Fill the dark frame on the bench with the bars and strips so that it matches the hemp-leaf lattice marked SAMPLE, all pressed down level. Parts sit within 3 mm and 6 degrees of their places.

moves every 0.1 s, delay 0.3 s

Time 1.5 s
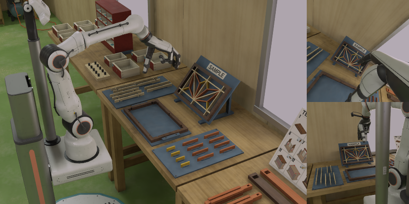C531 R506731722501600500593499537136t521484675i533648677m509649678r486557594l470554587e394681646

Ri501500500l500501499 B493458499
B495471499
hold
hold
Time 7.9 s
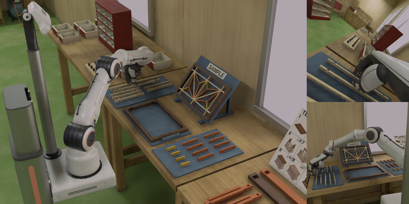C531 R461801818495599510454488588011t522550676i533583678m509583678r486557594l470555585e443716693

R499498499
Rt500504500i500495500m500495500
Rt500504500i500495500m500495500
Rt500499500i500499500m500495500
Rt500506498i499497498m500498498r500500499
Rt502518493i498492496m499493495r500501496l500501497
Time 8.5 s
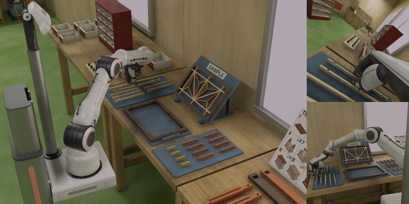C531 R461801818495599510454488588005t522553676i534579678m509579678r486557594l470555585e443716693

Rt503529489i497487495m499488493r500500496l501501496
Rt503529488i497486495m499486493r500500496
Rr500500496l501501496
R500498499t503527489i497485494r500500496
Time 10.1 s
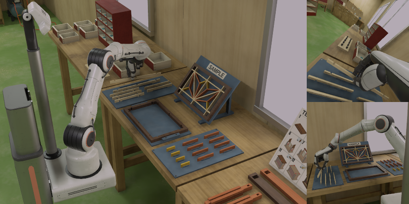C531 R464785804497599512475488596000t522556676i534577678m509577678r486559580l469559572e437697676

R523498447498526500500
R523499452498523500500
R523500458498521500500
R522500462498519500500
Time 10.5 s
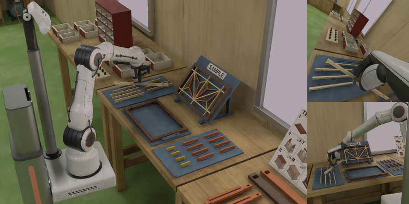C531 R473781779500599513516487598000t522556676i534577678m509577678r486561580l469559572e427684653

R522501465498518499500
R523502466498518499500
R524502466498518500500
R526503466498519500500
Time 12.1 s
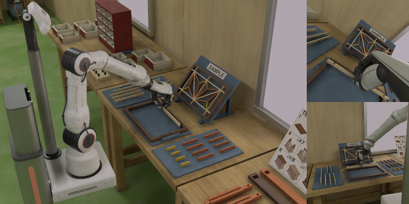C531 R508792730508599509589489545000t522556676i534577678m509577678r486561579l469559572e420680635

hold
hold
hold
R499505499
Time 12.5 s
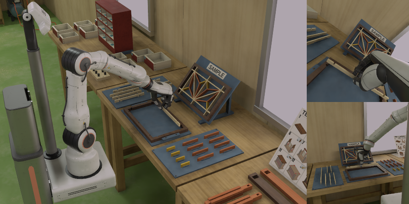C531 R508792729508599508589489545000t522556676i534577678m509577678r486561579l469559572e420680636

R499511499501500501500
R499511499
R500506499501500501500
R501503500
R503501501
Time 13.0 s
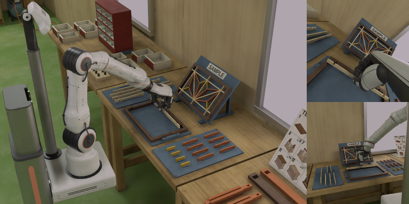C531 R508795730507599509589489545000t522556676i534577678m509577678r486561579l469559572e421680637

R504500501
R504500500
R502501498499500499500
R500502496
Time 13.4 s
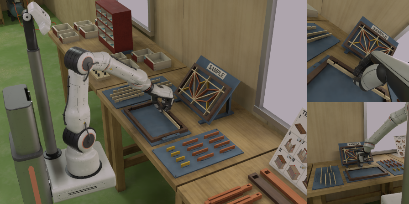C531 R508797730507599509589490545000t522556676i534577678m509577678r486561579l469559572e422681638

R498502496499500499500
R498502497499500499500
R497502497
R497502497499500500500
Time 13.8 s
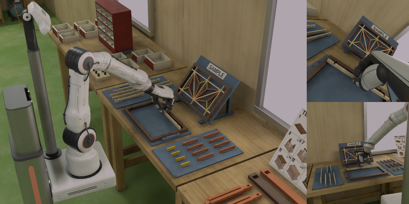C531 R509797730508599508589489545000t522556676i534577678m509577678r486561579l469559572e423681639

R499501498
R501501499499500500500
R502502499
R502501499
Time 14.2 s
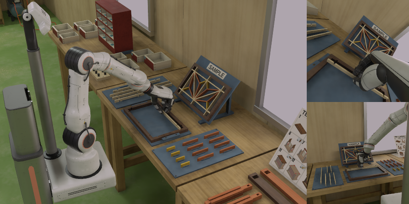C531 R508798729509599507589489545000t522556676i534577678m509577678r486561579l469559572e422681639

R501501499
R499501499
hold
hold
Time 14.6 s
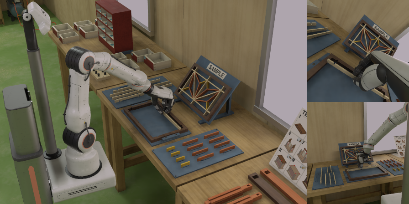C531 R509799730508599506589490545000t522556676i534577678m509577678r486561579l469559572e423681640

hold
R500498499t501514495i498492497m499493496
Rt499500500i500499500m500499500
R500497499t500499500i500501500m500501500
Rt500499500i500502500m500502500
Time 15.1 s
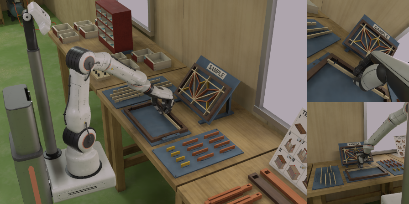C531 R508800730509599506589490545000t522556676i534577678m509577678r486561579l469559572e423681640

R499498499t500499500i500502500m500502500
R499498499t500498500i500503500m500503500
R499497499
R499495499i500503500m500503500r500499502l500499502
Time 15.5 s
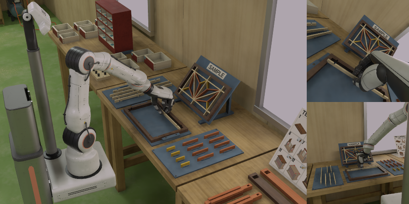C531 R508799730509599506589489545005t522553676i534579678m509579678r486561579l469559572e423681639

R499492499t500499500r500500505l501496504
R499490498500500501500r500498506l500499506
R498491497497500504500t500499500r500497509l501499504
R497493497495500508500r500497507l500501505
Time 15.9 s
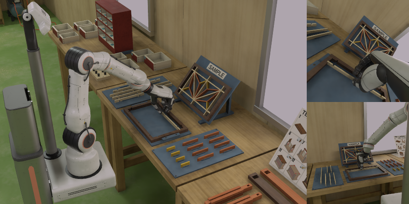C531 R508798730509599506588489545009t521551676i534582678m509582678r486561580l469559572e422681639

R496498498495499509500r500498506l501498506
R496501498496499507500r500500503
R497504498497500504500r500500502l501499503
R498505499
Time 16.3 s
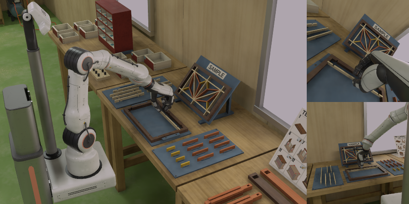C531 R507794729501600502589498546011t521550676i534583678m509583678r486557591l469557580e422680638

R499506499r500500501
R500504499
R500503499
R500502499
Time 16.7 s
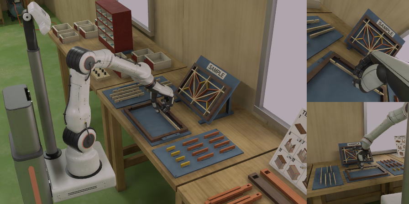C531 R505796728496600498589504546011t521550676i534583678m509583678r486557593l470555584e424681640

hold
hold
R499493499500499500500i500501500
R498484500
R495473506500496500500
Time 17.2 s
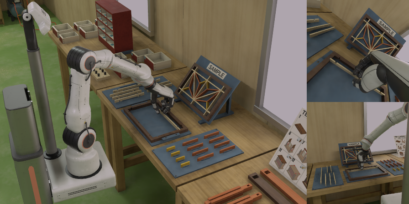C531 R506798728496600498589504546011t521550676i534582678m509583678r486557594l470555584e424681641

R490468515500491500500
R482468529501483499500
R475473541502476498500
R471481547502472498500
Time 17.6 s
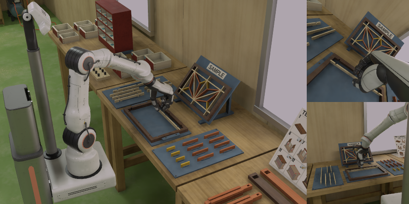C531 R504791729496600498587504548011t521550676i534583678m509583678r486557594l470555584e422681638

R470487548503471499500
R471492547504472500500
R472494546504473500500
R472496545504474500500
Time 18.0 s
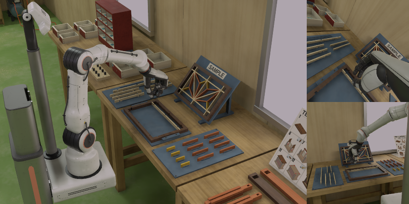C531 R495780746500600498567501574011t521550676i534583678m509583678r486557594l470555584e421681639

R472497545504473500500
R471499547505473501500
R469499550505471502500
R469501551505470502500
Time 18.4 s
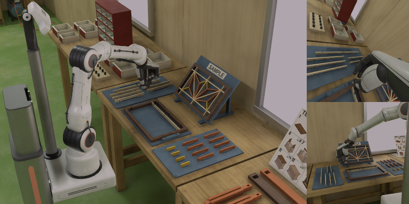C531 R484778764502600501536498593011t521550676i534583678m509583678r486557594l470555584e426683648

R470502550505471502500
R474504543504475502500
R480504534504480502500
R486504524503486502500
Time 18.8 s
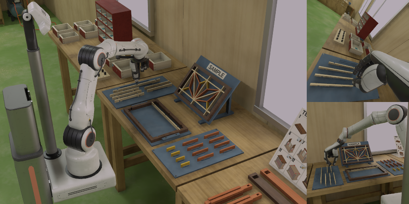C531 R469777788501600506488494599011t521550676i534583678m509583678r486557594l470555584e432689664

R491505514502491502500
R495505507502495502500
R498504503
hold
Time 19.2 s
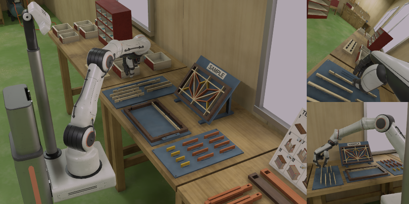C531 R461779803498600509460491591011t521550676i534583678m509583678r486557594l470555584e438700679

R499500499
hold
hold
R500499499
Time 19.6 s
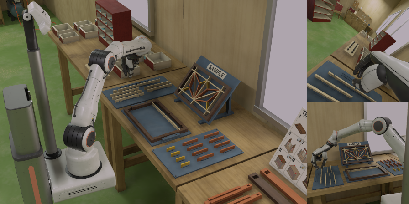C531 R458781807496599510454489588011t521550676i534583678m509583678r486557594l470555584e439702681

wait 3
R499501499
R499508499e500510501
R500516499e500519501
R500521499e500523501
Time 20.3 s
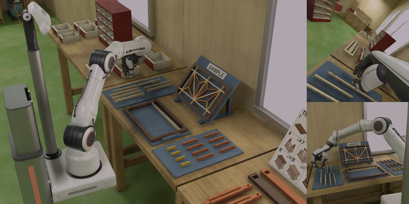C531 R458781807495599510454489588011t521550676i534583678m509583678r486557594l470555584e439702681

R500522499e500522501
R499520498e500521500
R499514498e500518500
hold
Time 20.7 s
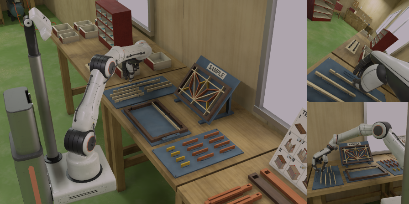C531 R459789807495599510454489588011t521550676i534583678m509583678r486557594l470555584e439708682

hold
hold
hold
hold
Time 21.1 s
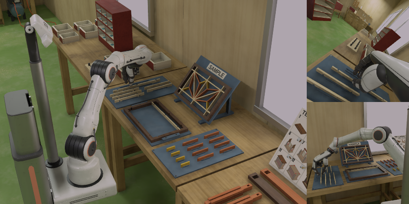C531 R458794807495599510454489588011t521550676i534583678m509583678r486557594l470555584e439715681

R500504499
R500509499
R500513499
R499511499
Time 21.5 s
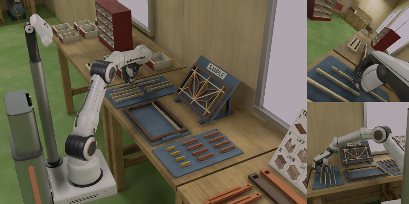C531 R458794807495599510454489588011t521550676i534583678m509583678r486557594l470555584e439715681

R499509499
R499505499
R500503499
hold
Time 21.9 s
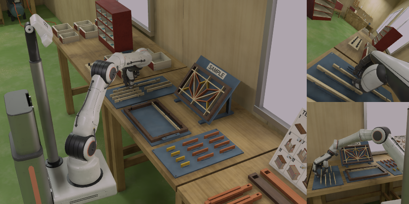C531 R459799807495599510454489588011t521550676i534583678m509583678r486557594l470555584e439716682

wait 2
Rt500503501i500495500m500495500
hold
Rt500504500i500495500m500495500
Rt500506500i500495500m500495500
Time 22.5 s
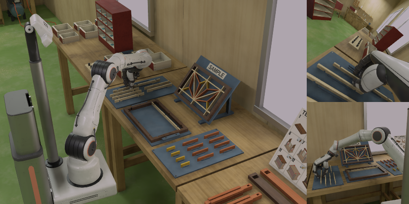C531 R459801807495599510454489588011t521550676i534583678m509583678r486557594l470555584e439716683

R499500499t500502500i500495500m500499500
Rt501512496i498495498m500495497r500500498l500500499
Rt502523491i497491495m499490494r500500496l501500496
Rt503532486i496486493m499485492r500500496l501501496
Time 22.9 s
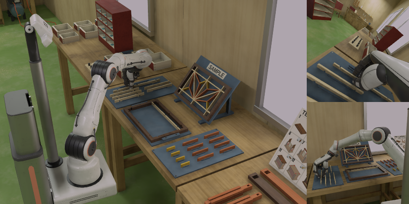C531 R459801807495599510454489588004t522553677i534578678m509578678r486557594l470555584e439716683

Rt503529488r500500496l501501496
Rt504529488i497484494m499484492r500500496l501501496
R499499498500499500500r500500496
R499497498r500501496l500501497
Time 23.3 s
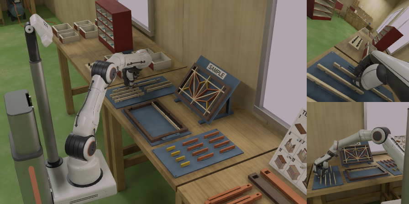C531 R459801807495599510454489588000t521556676i533578678m509578678r486557590l470556581e439716683

R499492498r500501496l500501497
R499485498
R501478493501503500500r499501496l500501497
R503475482500509500500
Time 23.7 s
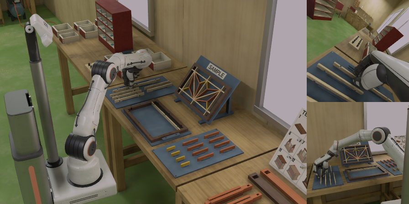C531 R459801807496599510454489588000t522557676i534578678m510578678r486557586l470557577e439716683

R506476469500516500500
R507483459500521500500r500502499l500501499
R508490453500524500500
R509493447499527500500
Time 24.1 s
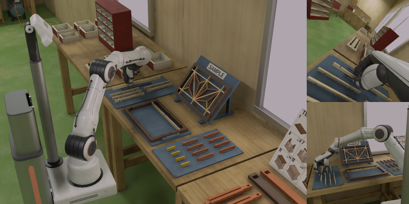C531 R459795805496599511457489589000t522556676i534577678m510577678r486558581l469558573e437712677

R510495443499529500500r499502499
R510497447499527500500
R508498453499524500500
R507499461498520500500
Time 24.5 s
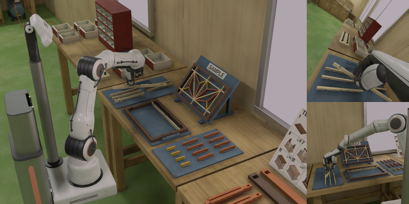C531 R463789787498599512489488599000t522556676i534577678m510577678r486560580l469560572e427698655

R507499464498518499500
R507500466498517499500
R506500467498516499500
R507500466498517500500
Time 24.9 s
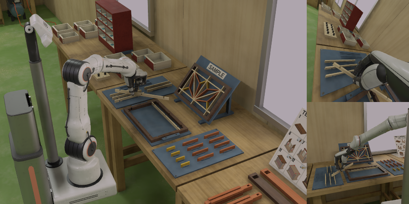C531 R467788763501599513531487594000t522556676i534577678m510577678r485561579l469560572e417693636

R507500464498519500500
R508501461499521500500
R509501458499522499500
R509502458498522499500
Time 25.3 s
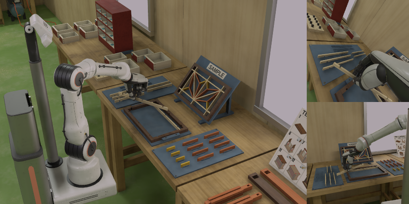C531 R470788749503599513554488583000t522556676i534577678m510577678r485561579l469560572e411693624

R508504461498521500500
R507505469498516500500
R505505478498511499500
R503504488498507499500t504528488m497484491
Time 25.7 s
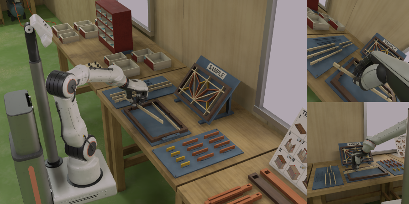C531 R473789731506599512578488562000t522556676i534577678m510577678r485561579l469560572e406694612

R502504494
R501503497499501500500
R501502499499501500500
hold
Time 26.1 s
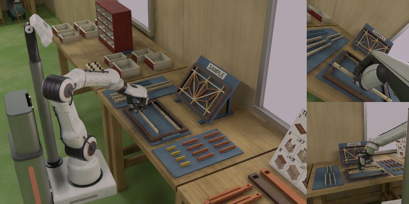C531 R475791721508599510588488546000t522556676i534577678m509577678r485561579l469560572e404696607

hold
R500499499
hold
hold
